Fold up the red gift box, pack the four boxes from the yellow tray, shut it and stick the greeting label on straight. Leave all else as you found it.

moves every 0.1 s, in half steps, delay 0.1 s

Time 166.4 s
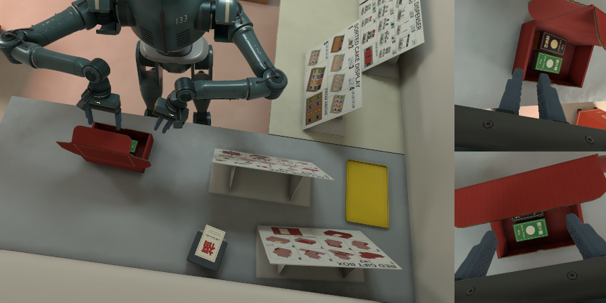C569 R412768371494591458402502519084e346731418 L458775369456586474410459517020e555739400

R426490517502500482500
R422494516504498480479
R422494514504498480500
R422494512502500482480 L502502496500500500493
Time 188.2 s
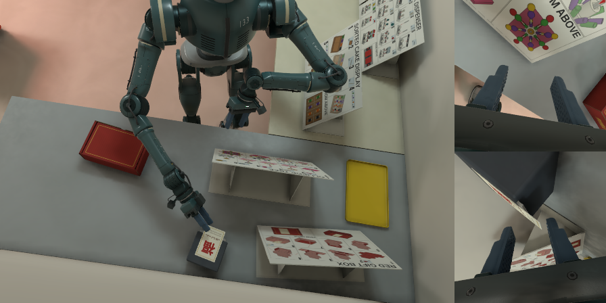C569 R508808288561537430523577560037e435772390 L528793383477587455414461468056e614752416

R506496490500500500481
R498484494
R494480490498502500481
R494492490
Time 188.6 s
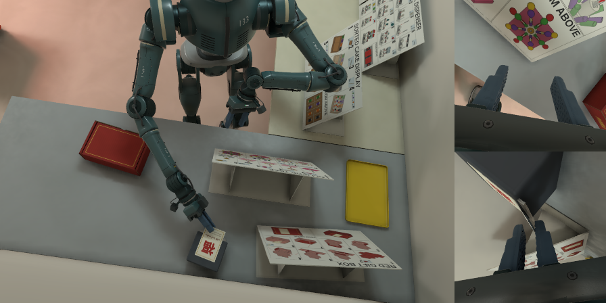C569 R510807286561537430523576560010e441772389 L527792384477586455414461468056e614752416

hold
hold
hold
hold
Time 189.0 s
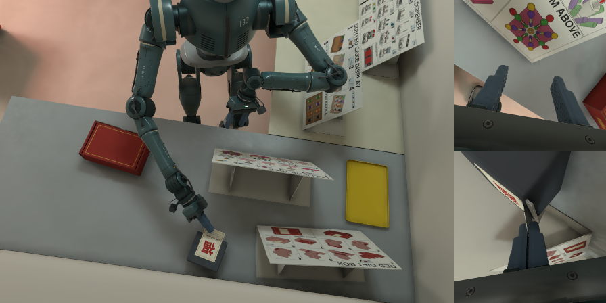C569 R509806285561537430523577560000e441772389 L527793383477586455414461468056e614752416

R500482498
R500462494
R498448488
R494452484
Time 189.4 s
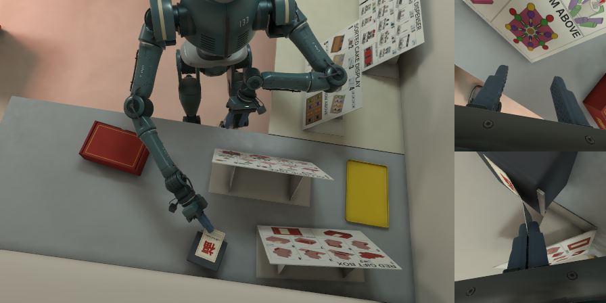C569 R509803285561537430523577560000e439769388 L527793383477587455414461468056e614752416

R492452484
R492448484
R496448488
R498452490
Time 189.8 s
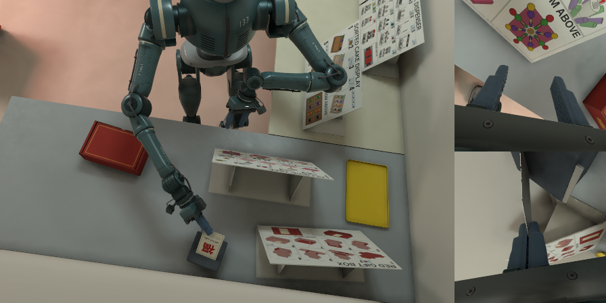C569 R508791281561537430523577560000e439764386 L527793383477586455414461468056e614752416

R498470496
hold
R500500500
hold
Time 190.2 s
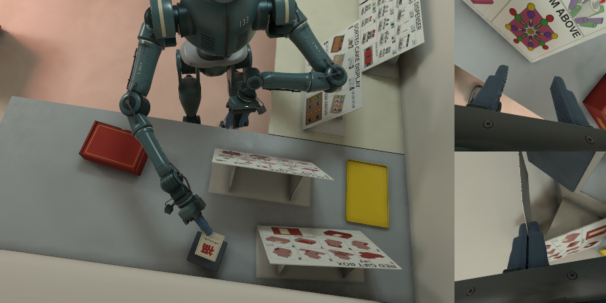C569 R507786280561537430523577560000e438760385 L527793383477586455414461468056e614752416

R500496502
R492476512
R479460526
R453466551500498500500
